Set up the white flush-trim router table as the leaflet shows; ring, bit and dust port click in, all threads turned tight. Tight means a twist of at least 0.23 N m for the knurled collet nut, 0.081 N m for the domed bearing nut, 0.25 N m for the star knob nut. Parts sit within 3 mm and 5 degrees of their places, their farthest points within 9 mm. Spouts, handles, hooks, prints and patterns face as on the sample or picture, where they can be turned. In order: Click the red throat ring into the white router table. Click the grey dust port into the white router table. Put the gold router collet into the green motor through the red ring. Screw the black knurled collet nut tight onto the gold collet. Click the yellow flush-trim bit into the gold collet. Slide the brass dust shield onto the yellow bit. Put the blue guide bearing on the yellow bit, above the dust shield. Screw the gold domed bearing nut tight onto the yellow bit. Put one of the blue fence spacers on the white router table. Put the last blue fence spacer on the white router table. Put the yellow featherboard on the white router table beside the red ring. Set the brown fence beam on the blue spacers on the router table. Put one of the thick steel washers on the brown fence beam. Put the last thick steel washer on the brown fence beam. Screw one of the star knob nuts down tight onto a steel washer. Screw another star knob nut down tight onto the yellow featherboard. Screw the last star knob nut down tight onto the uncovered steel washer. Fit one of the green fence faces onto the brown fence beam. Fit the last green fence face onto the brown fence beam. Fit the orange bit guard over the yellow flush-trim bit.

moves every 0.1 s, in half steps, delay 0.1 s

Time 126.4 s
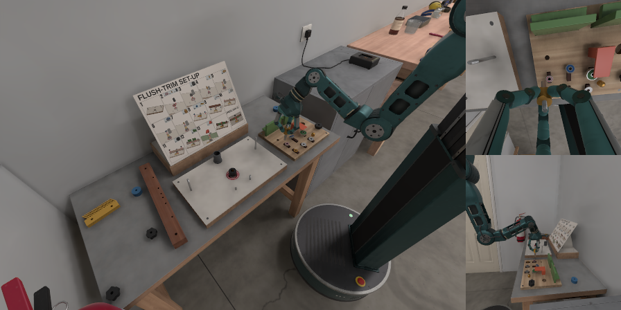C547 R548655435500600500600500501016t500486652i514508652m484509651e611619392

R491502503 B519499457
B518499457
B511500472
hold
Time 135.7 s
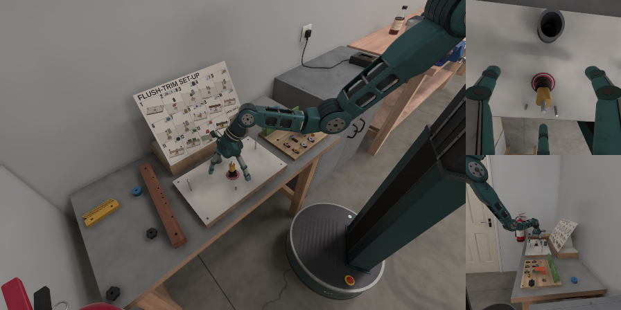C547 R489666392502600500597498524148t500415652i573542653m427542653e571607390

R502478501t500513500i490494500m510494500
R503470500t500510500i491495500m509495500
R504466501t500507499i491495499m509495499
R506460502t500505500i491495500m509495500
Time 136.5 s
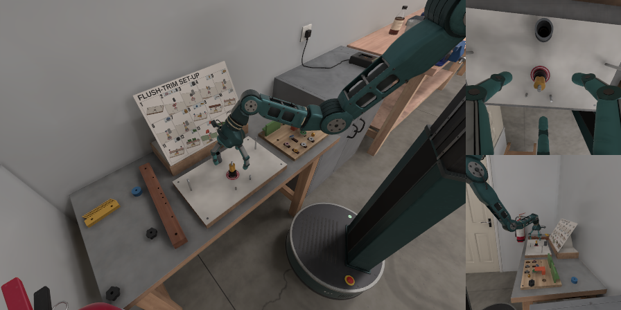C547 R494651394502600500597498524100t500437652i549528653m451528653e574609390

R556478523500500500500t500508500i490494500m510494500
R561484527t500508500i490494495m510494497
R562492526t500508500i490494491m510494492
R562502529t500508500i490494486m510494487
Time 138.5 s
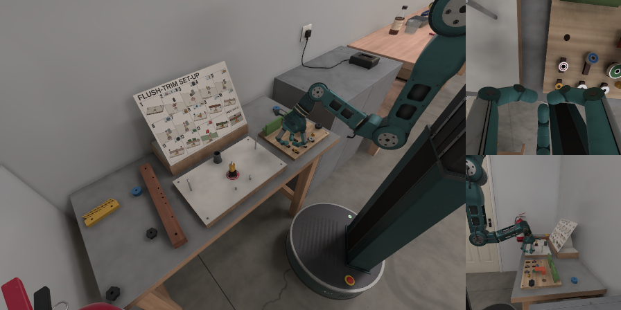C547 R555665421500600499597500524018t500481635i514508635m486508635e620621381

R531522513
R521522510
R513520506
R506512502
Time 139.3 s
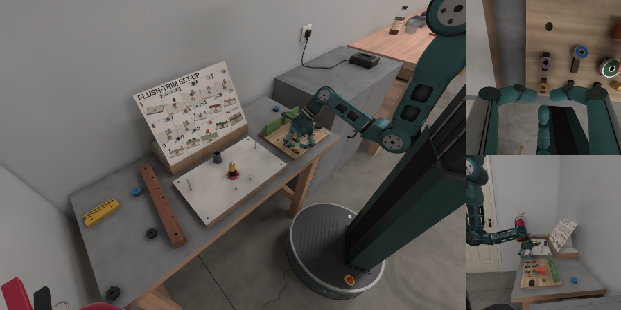C547 R562671424500600500597500524023t500480636i517510637m483510636e622620378

R497532503
R499534502
R500530500
R501522498
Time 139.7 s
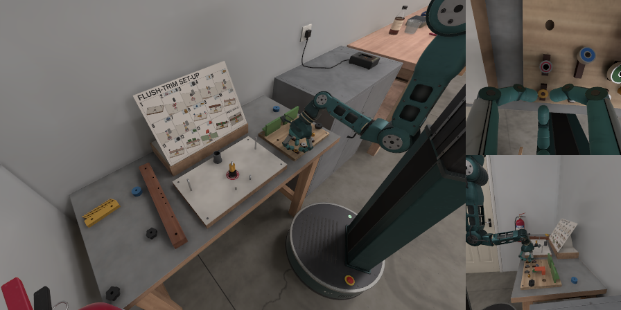C547 R562678424500600500597500524023t500480636i517510637m483510636e622620379

R501512498
hold
hold
Rt500503500i497499500m502499500
Rt500506500i496497500m504498500
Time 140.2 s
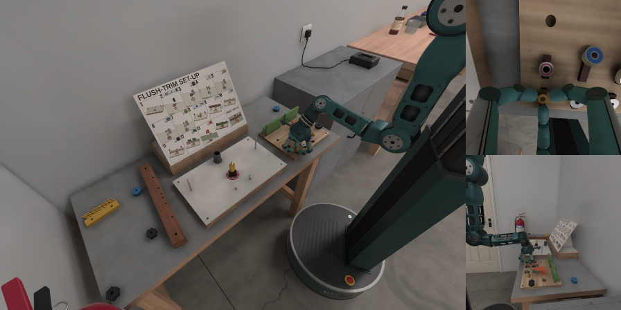C547 R562680424500600500597500524022t500481636i517510637m483510636e622620378

hold
Rt500504500i495497500m504498500
Rt500499500i495497500m504498500
Ri499500500m504498501
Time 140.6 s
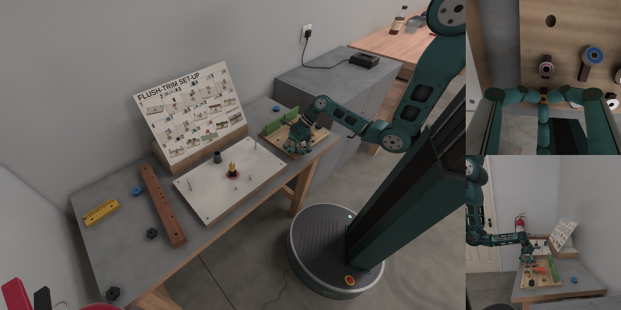C547 R562680424500600500597500524013t500485637i513507638m487507636e622620378

Rt500501499i498499498m501499499
Rt500504498i495497496m503498497
hold
hold
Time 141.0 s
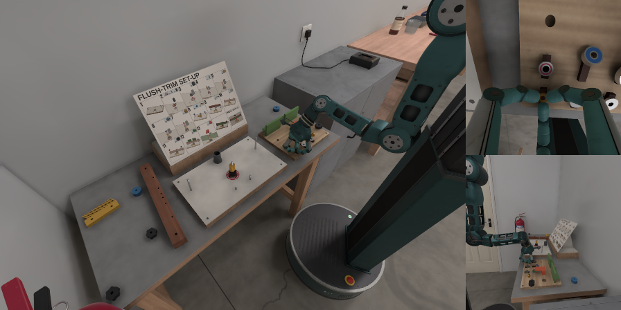C547 R562680424500600500597500524013t500485637i513507637m488507636e622620378

R499486502
R496470499
R479456490
R460452482
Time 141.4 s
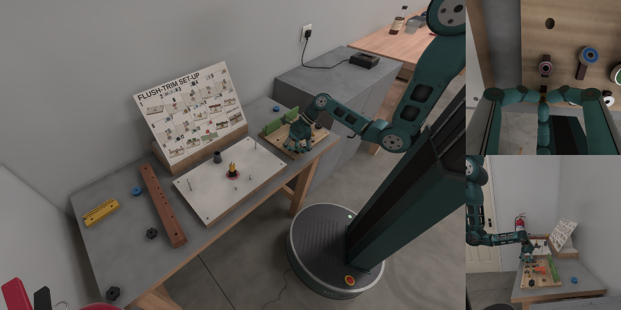C547 R560675423500600500597500524012t500485637i512507637m488507636e622620379

R437458473
R419466463
R408470460
R408472460
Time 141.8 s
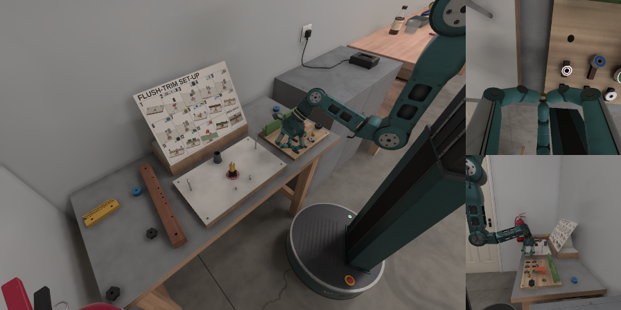C547 R547668418500600500597500524012t500485637i512507637m488507636e616621385

R408472460
R410472458
R410470458
R411470460
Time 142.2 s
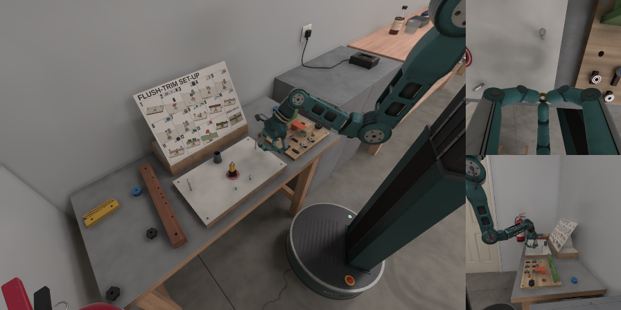C547 R528662409500600500597500524012t500485637i512507637m488507636e602619390

R410470461t500504497i496498498
R408472460
R407476459
R410480458500500500500
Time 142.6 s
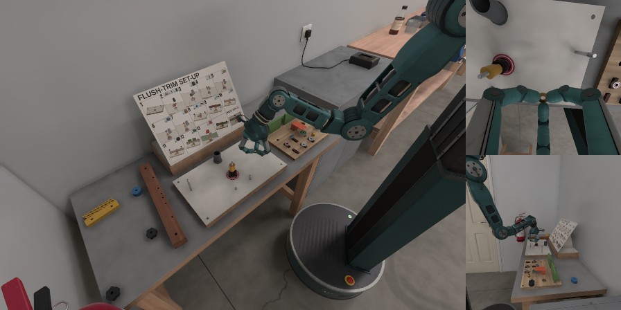C547 R508656400500600500597500524012t500485637i512507637m488507636e585615391

R417486462
R426492467
R448508478
R473518488
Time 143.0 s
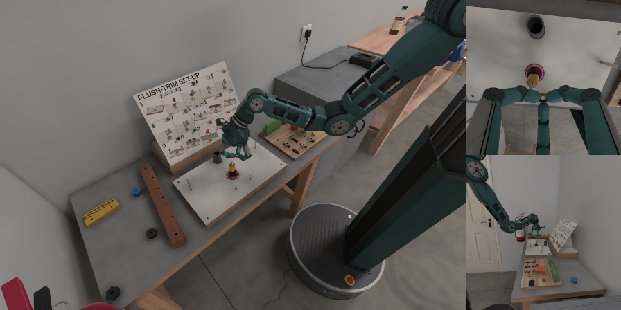C547 R491654392501600500597499524012t500485637i512507637m488507636e572608390

R493516496
hold
R500500500
hold
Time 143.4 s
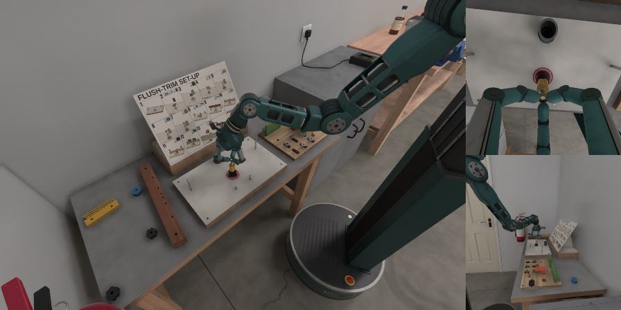C547 R489656392500600500597500524012t500485637i512507637m488507636e571608389

R500502500
R501508498
R503516497
R503518497
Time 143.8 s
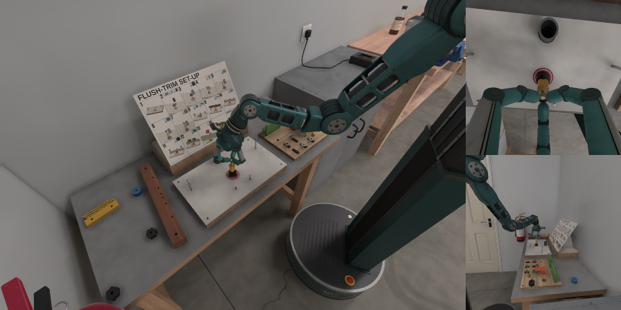C547 R490658392500600500597500524012t500485637i512507637m488507636e572608389

R501516498
R500510500
Rt500505496
hold
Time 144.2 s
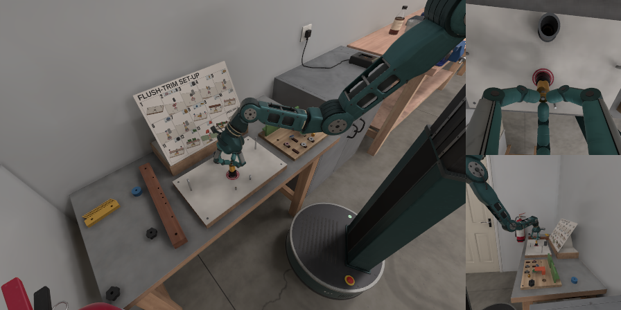C547 R490660391500600500597500524012t500485637i512507637m488507636e572608389

hold
R500508500
R500514500
R500516500
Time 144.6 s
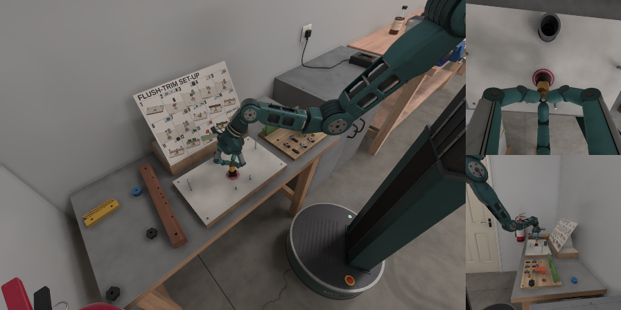C547 R490661391500600500597500524012t500485637i512507637m488507636e572608389

R500514500t500504497i497499498m502499498
Rt500501499i499499499m501499499
Rt500499500i501500500m499500500
Rt500498500i501501500m499501500
